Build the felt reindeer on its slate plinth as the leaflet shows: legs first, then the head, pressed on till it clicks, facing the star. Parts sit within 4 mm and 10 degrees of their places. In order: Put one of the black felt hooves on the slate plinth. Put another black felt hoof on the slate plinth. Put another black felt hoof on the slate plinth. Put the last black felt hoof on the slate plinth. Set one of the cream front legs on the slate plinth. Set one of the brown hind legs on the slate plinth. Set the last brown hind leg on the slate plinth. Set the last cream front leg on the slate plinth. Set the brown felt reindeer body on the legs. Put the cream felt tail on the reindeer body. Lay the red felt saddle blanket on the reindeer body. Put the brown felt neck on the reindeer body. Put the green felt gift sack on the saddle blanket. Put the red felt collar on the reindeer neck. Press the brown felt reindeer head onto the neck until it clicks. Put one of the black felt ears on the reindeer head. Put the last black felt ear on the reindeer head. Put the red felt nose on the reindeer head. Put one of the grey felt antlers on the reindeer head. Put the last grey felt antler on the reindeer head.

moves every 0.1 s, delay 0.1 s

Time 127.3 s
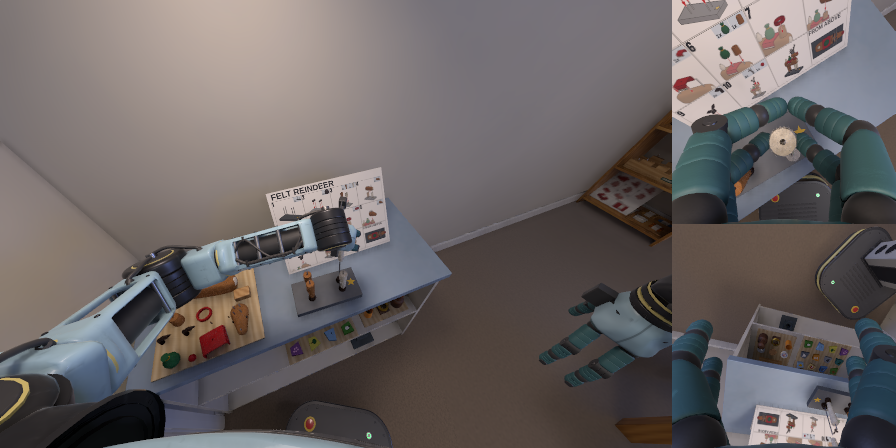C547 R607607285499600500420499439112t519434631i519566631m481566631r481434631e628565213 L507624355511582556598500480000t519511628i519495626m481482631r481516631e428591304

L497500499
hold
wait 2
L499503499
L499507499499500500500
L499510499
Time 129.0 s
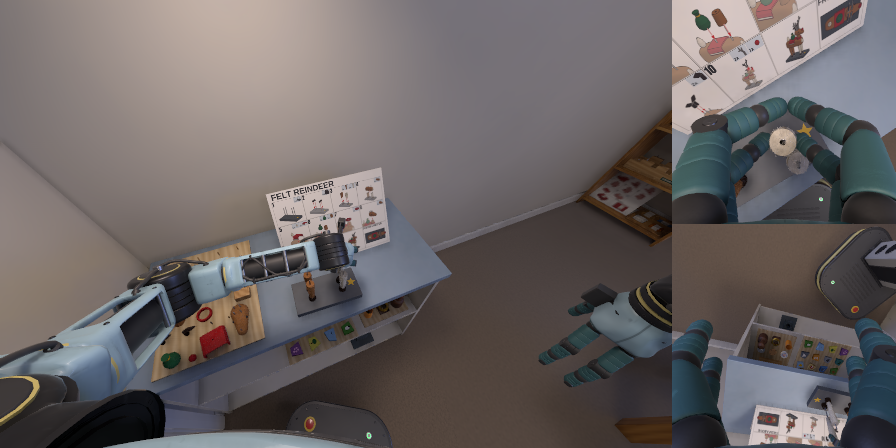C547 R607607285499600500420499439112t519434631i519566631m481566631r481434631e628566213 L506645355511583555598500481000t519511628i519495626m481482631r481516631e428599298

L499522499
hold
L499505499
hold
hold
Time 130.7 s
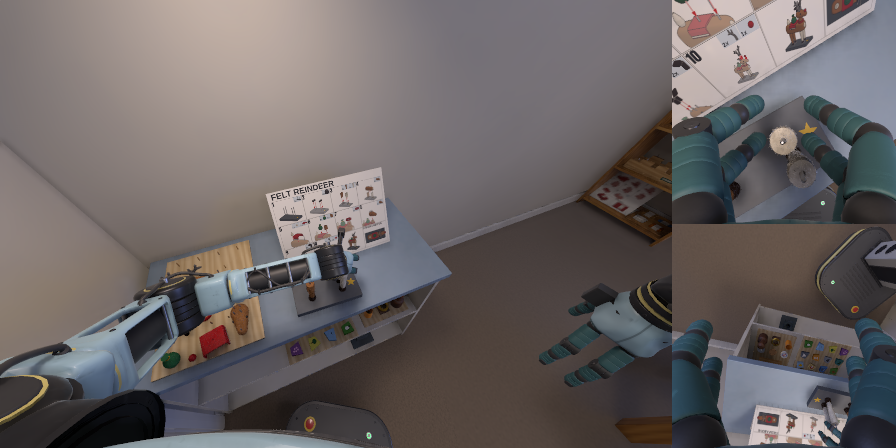C547 R607607285499600500420499439112t519434631i519566631m481566631r481434631e628565213 L507650354511582556598500480031t519524631i519476631m481476631r481524631e429601296

L499472500
L499479500
hold
hold
hold
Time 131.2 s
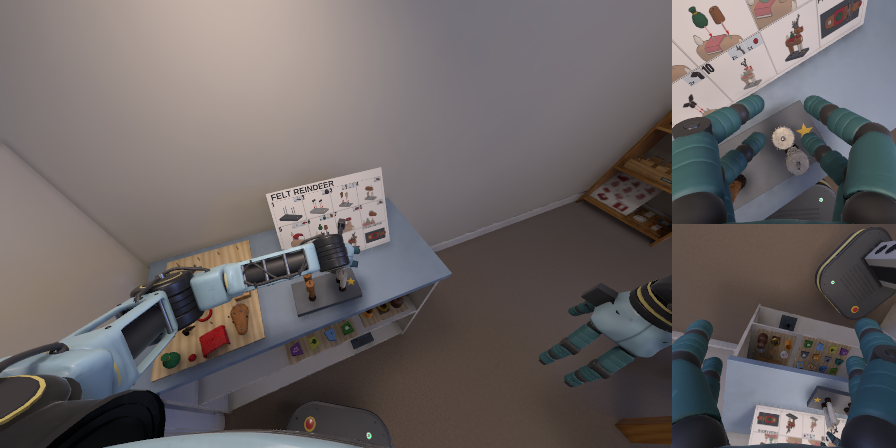C547 R607607285499600500420499439112t519434631i519566631m481566631r481434631e628565213 L507642355511582556598500480031t519524631i519476631m481476631r481524631e429599297

hold
L497489496t500507500i500494500m500494500r500506500
L493479493500501500500t500518500i500482500m500482500r500518500e492492504
L476479497497506501500t500517500
L458487503494511503500
L442498510492516504500
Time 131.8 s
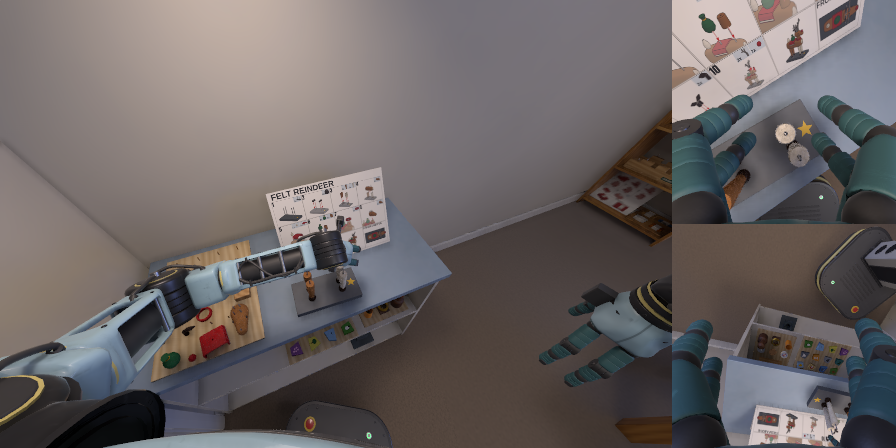C547 R607607285499600500420499439112t519434631i519566631m481566631r481434631e628565213 L503638353512583554597500478062t519540631i519462631m481462631r481538631e422596298

L434506513491519504500
L430510514490520504500e449473485
L429512513490521505500i500499500e455472485
L429512511490521505500e461472485
L429513508491521505500
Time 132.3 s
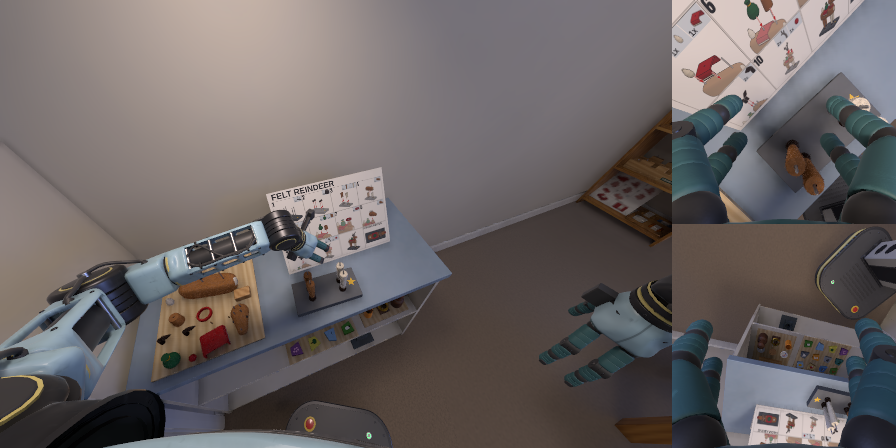C547 R607607285499600500420499439112t519434631i519566631m481566631r481434631e628565213 L478641358519590539588502453067t519542631i519458631m481458631r481542631e404587292

L429513505491521506500
L429513502491521507500
L430513499492521508500
L430513496492521508500
L430514492492521508500
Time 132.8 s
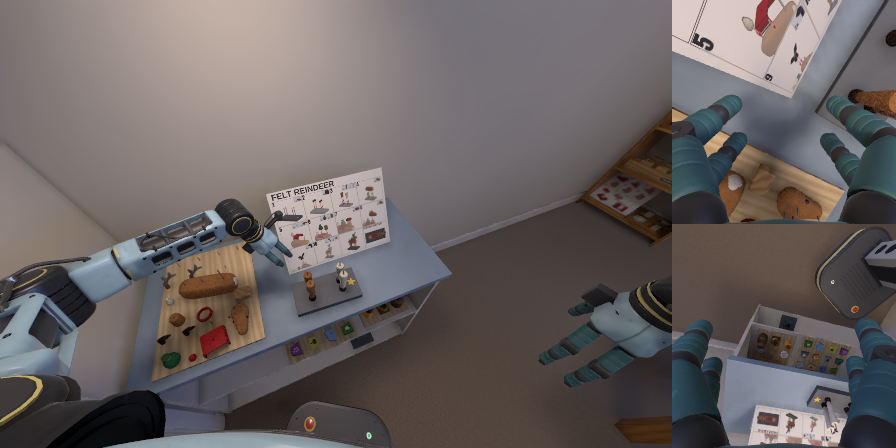C547 R607607285499600500420499439112t519434631i519566631m481566631r481434631e628565213 L451646359520596522571502430067t519542631i519458631m481458631r481542631e394579286

L431513489493521509500
L431513486494521509500
L432513483494521510500
L433514480494521510500
L434514477495521510500
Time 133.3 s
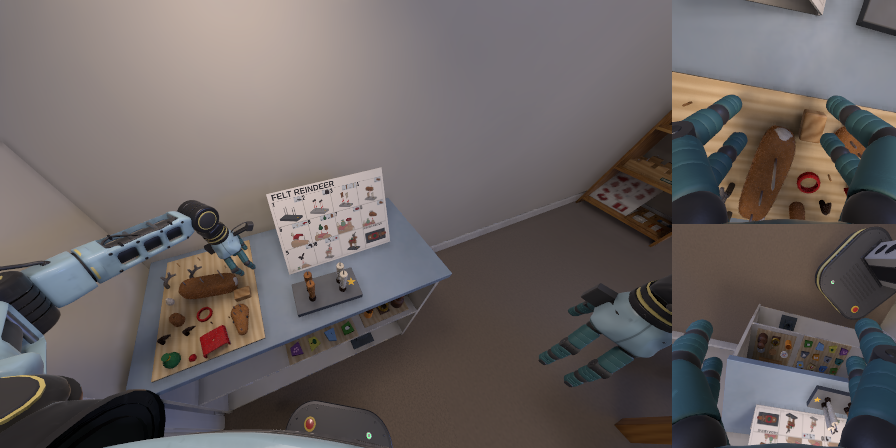C547 R607607285499600500420499439112t519434631i519566631m481566631r481434631e628565213 L424652354513599508548501412067t519542631i519458631m481458631r481542631e389575280

L435513476495521510500
L439514476496520510500
L453518481497515508500
L470522488498510506500
L485518494
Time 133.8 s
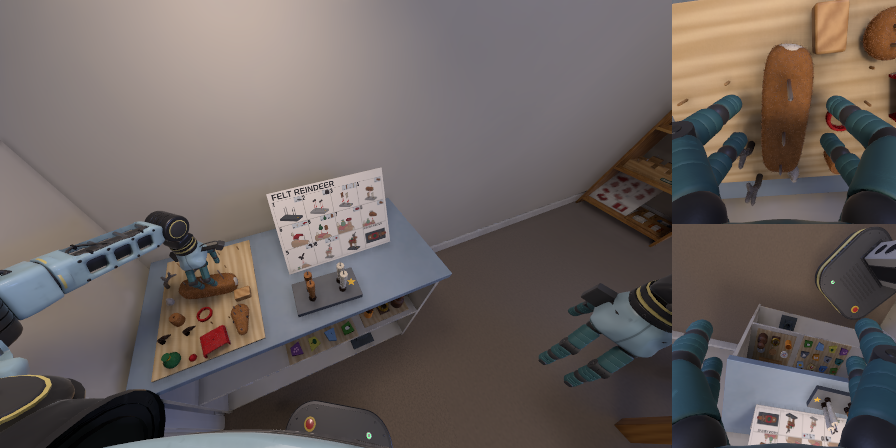C547 R607607286499600500420499439112t519434631i519566631m481566631r481434631e629565213 L400658345502600501524500403067t519542631i519458631m481458631r481542631e386573276

hold
hold
hold
hold
hold
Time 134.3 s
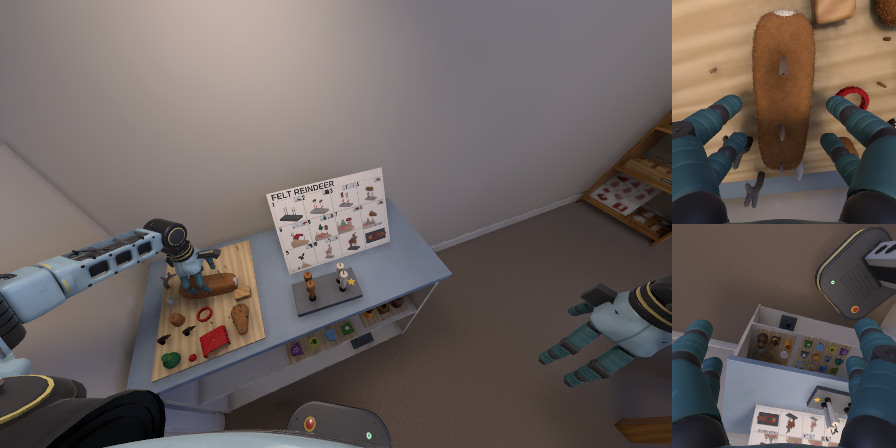C547 R607607286499600500420499439112t519434631i519566631m481566631r481434631e628565213 L398662344499600500521500402067t519542631i519458631m481458631r481542631e387574276

hold
hold
L501499500
hold
L501499499
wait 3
L501506500
L501513500500501499500
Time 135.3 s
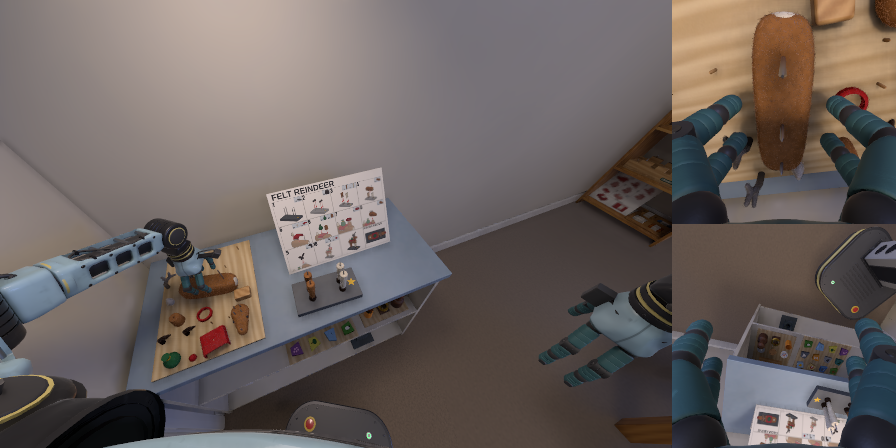C547 R607607286499600500420499439112t519434631i519566631m481566631r481434631e629565213 L398662344499600500521500402067t519542631i519458631m481458631r481542631e387574276

L501518500
L500520500e506508507
L500519500
L500517500
L500512499
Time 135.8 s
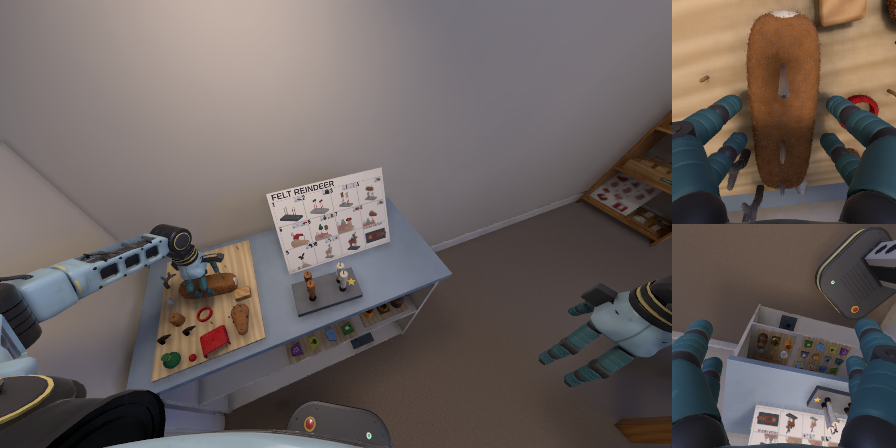C547 R607607286499600500420499439112t519434631i519566631m481566631r481434631e629565213 L398669344500600500520500402067t519542631i519458631m481458631r481542631e389577278

hold
hold
hold
hold
Lt500488500i500512500m500512500r500488500
hold
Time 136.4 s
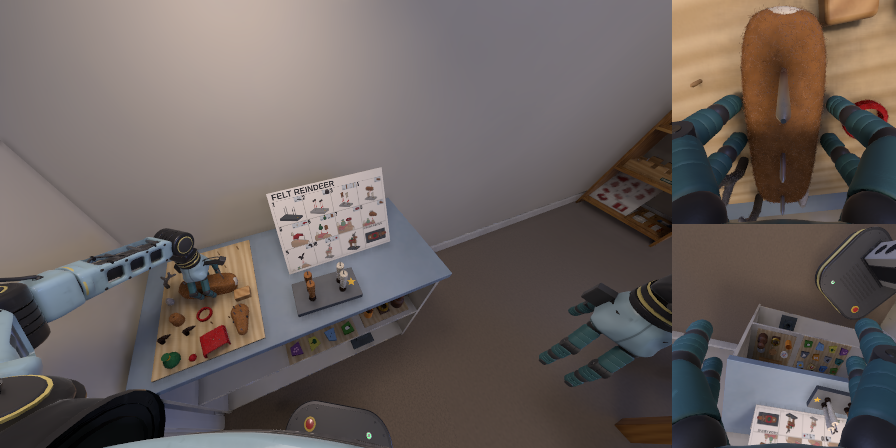C547 R607607286499600500420499439112t519434631i519566631m481566631r481434631e629565213 L398671344500600500520500402067t519542631i519458631m481458631r481541631e389578279

Lt500488500i500512500m500512500r500488500
Lt500498500i500501500m500501500r500496500
Lt500497499i500505499m500506499r500495499
Li500506499r500495499
L501493500
L502481500
L513471504
